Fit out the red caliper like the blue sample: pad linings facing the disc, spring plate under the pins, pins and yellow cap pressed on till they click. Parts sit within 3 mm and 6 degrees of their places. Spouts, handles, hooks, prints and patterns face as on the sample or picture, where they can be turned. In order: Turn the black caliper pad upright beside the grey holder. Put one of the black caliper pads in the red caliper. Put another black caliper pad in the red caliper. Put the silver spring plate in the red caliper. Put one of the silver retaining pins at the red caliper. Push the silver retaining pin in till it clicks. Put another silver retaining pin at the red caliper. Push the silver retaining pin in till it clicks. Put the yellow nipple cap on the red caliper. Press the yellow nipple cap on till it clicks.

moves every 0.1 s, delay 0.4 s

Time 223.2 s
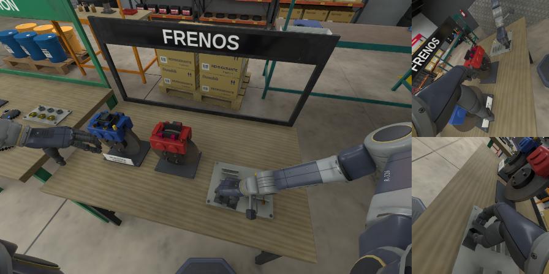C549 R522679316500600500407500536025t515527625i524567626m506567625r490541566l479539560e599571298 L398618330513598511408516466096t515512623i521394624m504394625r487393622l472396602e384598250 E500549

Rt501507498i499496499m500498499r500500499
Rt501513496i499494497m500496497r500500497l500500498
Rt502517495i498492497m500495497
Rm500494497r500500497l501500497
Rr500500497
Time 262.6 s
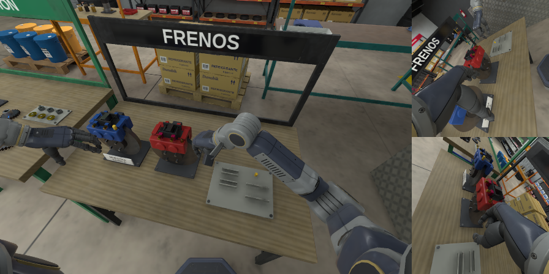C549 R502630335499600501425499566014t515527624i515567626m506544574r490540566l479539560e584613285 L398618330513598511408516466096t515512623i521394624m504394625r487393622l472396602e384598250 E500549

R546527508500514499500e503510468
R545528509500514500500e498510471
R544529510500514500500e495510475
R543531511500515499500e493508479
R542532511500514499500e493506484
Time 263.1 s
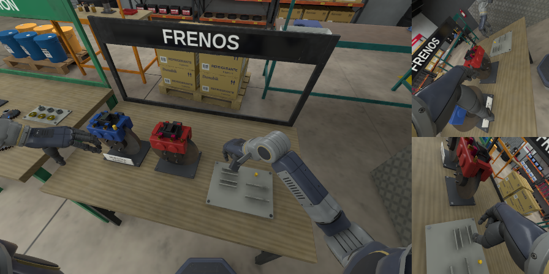C549 R527643339500600500445500583014t515527624i515567626m506544574r490540566l479539560e589623263 L398618330513598511408516466096t515512623i521394624m504394625r487393622l472396602e384598250 E500549

R539533510500513500500e493505488
R534534509500511500500e494504492
R523529506501507500500e495503495
R512522503501503500500
R505512501
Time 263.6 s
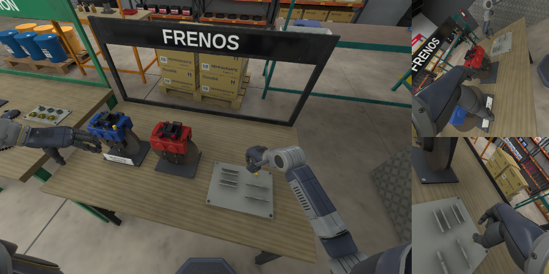C549 R551660345500600500469500595014t515527624i515567626m506544574r490540566l479539560e587628250 L398618330513598511408516466096t515512623i521394624m504394625r487393622l472396602e384598250 E500549

hold
hold
hold
R500500499
R500501499
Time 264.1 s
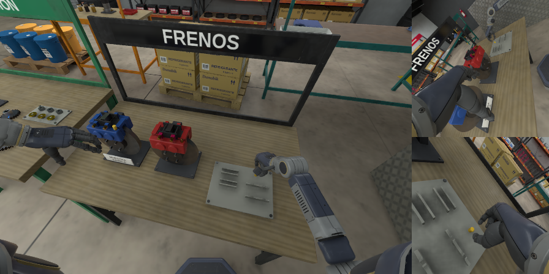C549 R561674348500600500480500598014t515527624i515567626m506544574r490540566l479539560e584629247 L398618330513598511408516466096t515512623i521394624m504394625r487393622l472396602e384598250 E500549

R499505498
R497509497
R498512497
R499513498i500499500
R500509498t500504500i500495499m500499499r500500499l500501499
R500505499t500502500i500498500m500499500r499500500l500501500
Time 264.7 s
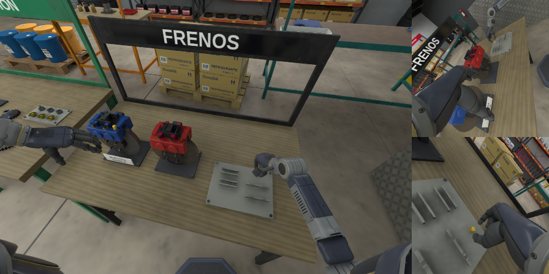C549 R561675348500600500479500598014t515527624i515567626m506544574r490540566l479539560e584629247 L398618330513598511408516466096t515512623i521394624m504394625r487393622l472396602e384598250 E500549

R501502499t500503499i500496499l500500499
Rt500499500i500501500r500500501l500500501
hold
Rt500501501i500498501
Rt500503500
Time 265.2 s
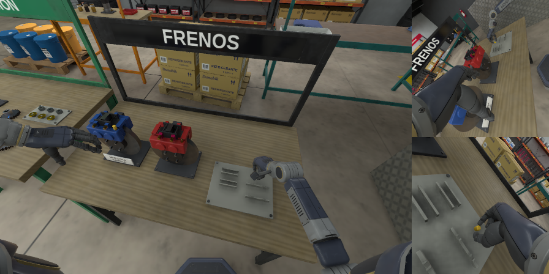C549 R560680348500600500479500598010t515529624i516564625m507543574r490540566l479539559e582630246 L398618330513598511408516466096t515512623i521394624m504394625r487393622l472396602e384598250 E500549

Rt500504500i500495500
Rt500505500i501493500
hold
Rt500504500
Rt500503499i500495498r500500499l500500499
Rt501507498i501492497m500500497r500500497l500500497
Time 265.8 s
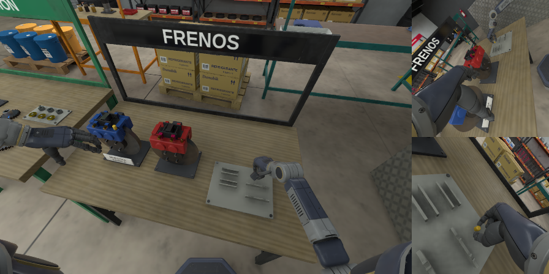C549 R560680347500600500479500598006t515531624i516561626m507543574r490540566l479539560e582630246 L398618330513598511408516466096t515512623i521394624m504394625r487393622l472396602e384598250 E500549

Rl501500497
Rt501509498i501492498m500500497r500500497
Rm500500497r500500497l501501498
R501498499m500500497r500500497l500500498
R500494499
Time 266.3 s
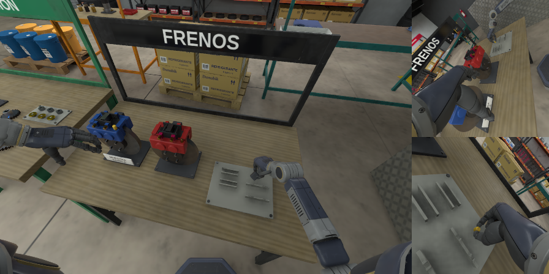C549 R560680347500600500479500598002t515533625i516557626m507543573r490540565l478539559e582630246 L398618330513598511408516466096t515512623i521394624m504394625r487393622l472396602e384598250 E500549

R499486499i501491497m500500497r500500497l500500498
R496478499
R486469500500501500500
R475463501500503500500m500501498r500501499l500501498
R468462501500504500500e505495522
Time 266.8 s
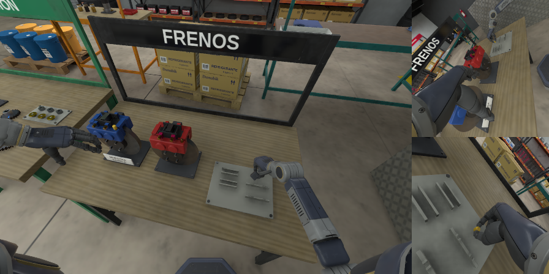C549 R560679347500600500480500598002t515533625i516557626m507543569r490540561l479540555e582630246 L398618330513598511408516466096t515512623i521394624m504394625r487393622l472396602e384598250 E500549

R465463501499504500500
R463464501499504500500m500500499r499501499
R461465501500504500500
R461466501500504500500
R460467501500504500500
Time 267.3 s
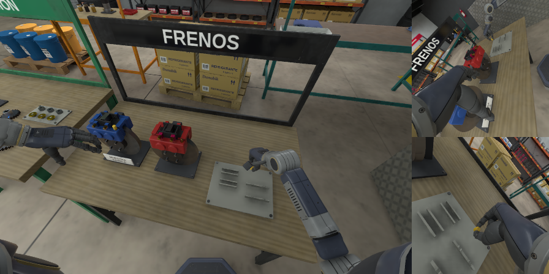C549 R550663348500600500483500599002t515533625i516557626m507544565r490541558l478541553e583629251 L398618330513598511408516466096t515512623i521394624m504394625r487393622l472396602e384598250 E500549

R460468501500504501500e490482543
R459468501500504501500e486480543
R459469502500504500500e479479542
R459470501500504500500e473478540
R458470501500504501500e470476537
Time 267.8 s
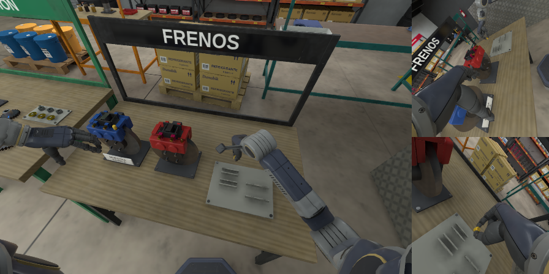C549 R529644349500600500491500600002t515533625i516557626m507544565r490541558l478541552e582623271 L398618330513598511408516466096t515512623i521394624m504394625r487393622l472396602e384598250 E500549

R457470501500503501500
R457472501500503500500
R457474501500504500500
R458478501500504500500
R462484501501503500500
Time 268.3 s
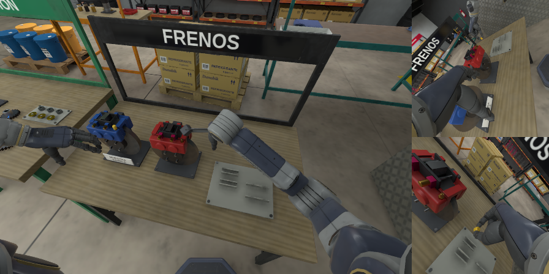C549 R506627350500600500499500600002t515533625i516557626m507544565r490541558l478541552e570612293 L398618330513598511408516466096t515512623i521394624m504394625r487393622l472396602e384598250 E500549

R474495500
R486504500
R496505500500500501500
R500502499
hold
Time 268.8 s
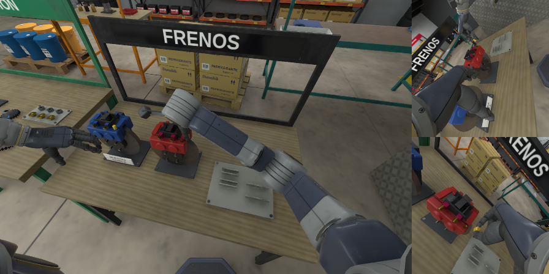C549 R483615352500600500505500600002t515533625i516557626m507544565r490541558l478541552e549599304 L398618330513598511408516466096t515512623i521394624m504394625r487393622l472396602e384598250 E500549

hold
R501503500
R502505500500500501500e504501500
R503506500
R502505500
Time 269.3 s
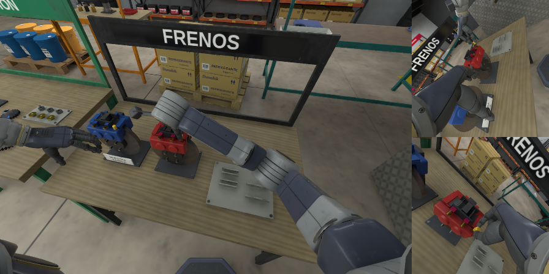C549 R479616352499600500506500600002t515533625i516557626m507544565r490541558l478541552e546599304 L398618330513598511408516466096t515512623i521394624m504394625r487393622l472396602e384598250 E500549

R501506499
R501506498
R501504499
R501503499
hold
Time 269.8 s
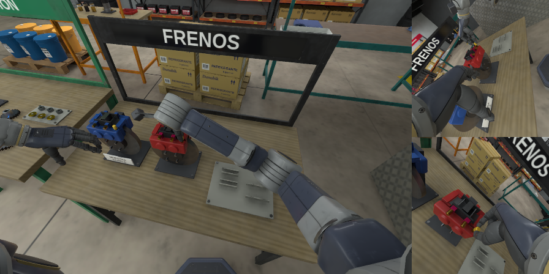C549 R479619352498600500505500600002t515533625i516557626m507544565r490541558l478541552e547600304 L398618330513598511408516466096t515512623i521394624m504394625r487393622l472396602e384598250 E500549

hold
hold
Rt500504499i501496499
Rt500499500i500501500
Rt500498500i500501500
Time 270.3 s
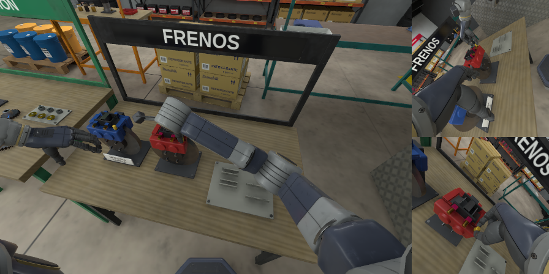C549 R479621352499600500506500600002t515533625i516557626m507544565r490541558l478541552e547601303 L398618330513598511408516466096t515512623i521394624m504394625r487393622l472396602e384598250 E500549

Rt500497500i499502500
Rt500496500i499503500
Rt500495500i499508499m500500502r500500502l500500502
Rt500498500i499506499r500498503
Rm500499507r500499506l501498505
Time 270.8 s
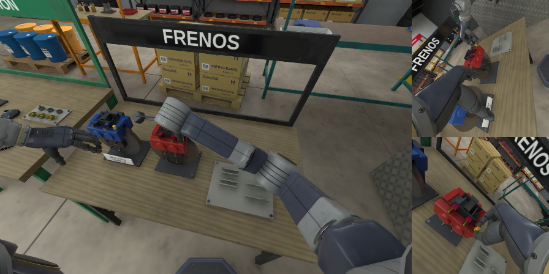C549 R479621352499600500505501600004t515532625i516559626m507544565r490541558l478541552e547601303 L398618330513598511408516466096t515512623i521394624m504394625r487393622l472396602e384598250 E500549

hold
Rt500501500i500499500m499500505r500500504l500500503
R502495498l500500502
R503488498m500500502r500500502l500500502
R503485499501500501500m500500502
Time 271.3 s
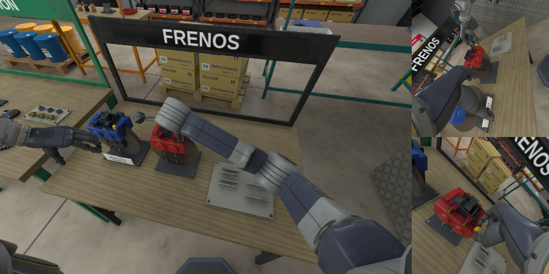C549 R479621352499600500506501600012t515528625i515565625m507544568r490540561l478540555e547601303 L398618330513598511408516466096t515512623i521394624m504394625r487393622l472396602e384598250 E500549

R503488501501500503500
R503493505500500504500
R502497509
R502500510500500501500
R501502507
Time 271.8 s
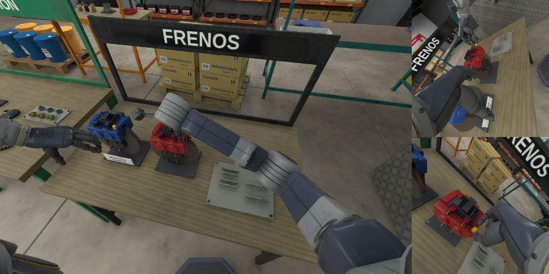C549 R479617352498600500505500600010t515529625i515565625m506543573r490540566l478539559e547600304 L398618330513598511408516466096t515512623i521394624m504394625r487393622l472396602e384598250 E500549

R501504503
R501505500
R501506499
R501507498
R502509498
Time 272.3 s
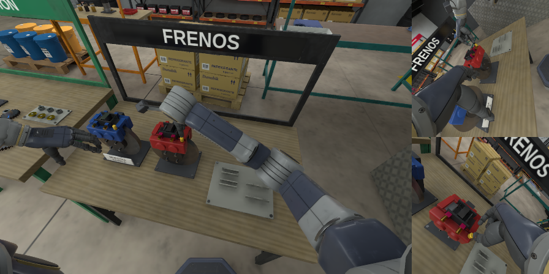C549 R480616357494600500505500600010t515529625i515565625m506543574r490540566l478539559e548599304 L398618330513598511408516466096t515512623i521394624m504394625r487393622l472396602e384598250 E500549

R502513498
R501516499t500499500
R501519499
R502520499t500497501
hold
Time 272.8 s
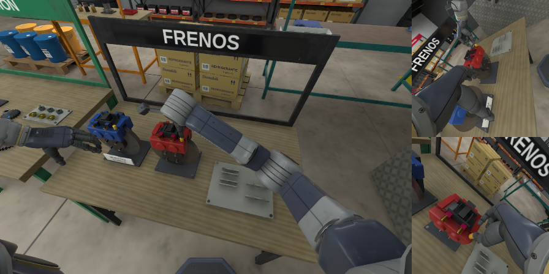C549 R480618357494600501505499600009t515530624i515565625m506543574r490540566l478539559e548600304 L398618330513598511408516466096t515512623i521394624m504394625r487393622l472396602e384598250 E500549

Rt500495502
Rt500494502
hold
R502513500t500493503e503502499
R502502499e501497502
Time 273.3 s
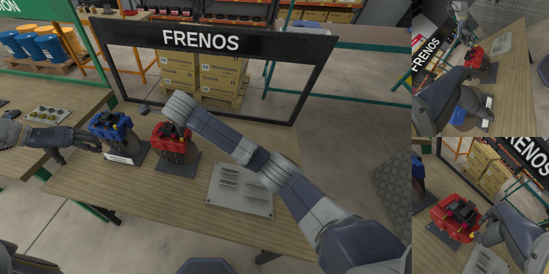C549 R479618358493600501505500600007t515532623i515565625m506543574r490540566l478539559e548601305 L398618331513598512408516466096t515512623i521394624m504394625r487393622l472396602e384598252 E500549

R502487497t500482502i500510500e499492504
R503470492t499477501i500512500
R508459483t500488499
R513463472t500499499
R514473471t500505499
R512483477
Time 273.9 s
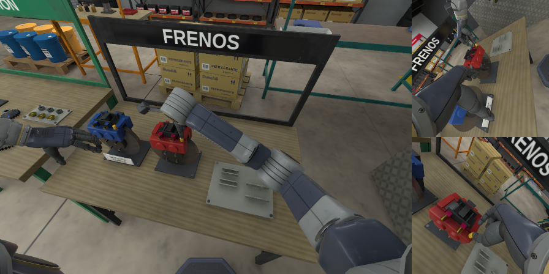C549 R480617356494600499505501600015t515525626i515567625m506544574r490540566l478539559e548599304 L398618330513598511408516466096t515512623i521394624m504394625r487393622l472396602e384598250 E500549

R508490485
R504496493
hold
hold
hold
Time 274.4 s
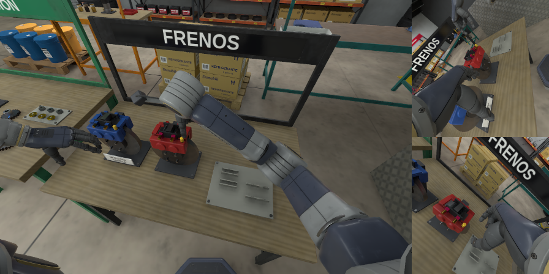C549 R485601345494600501505499600029t515516624i515577625m506544574r490540566l478539559e549596307 L398618330513598511408516466096t515512623i521394624m504394625r487393622l472396602e384598250 E500549

R501499499
hold
hold
hold
hold
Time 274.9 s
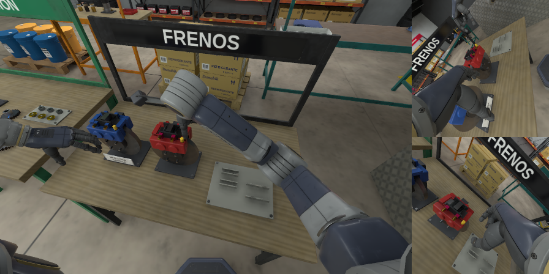C549 R486600343494600500505500600029t515516624i515577625m506544574r490540566l478539559e549595306 L398618330513598511408516466096t515512623i521394624m504394625r487393622l472396602e384598250 E500549

hold
hold
hold
hold
hold
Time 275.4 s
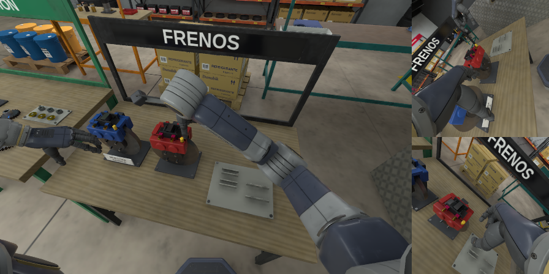C549 R486600344494600500505500600029t515516624i515577625m506544574r490540566l478539559e549595306 L398618330513598511408516466096t515512623i521394624m504394625r487393622l472396602e384598250 E500549

done
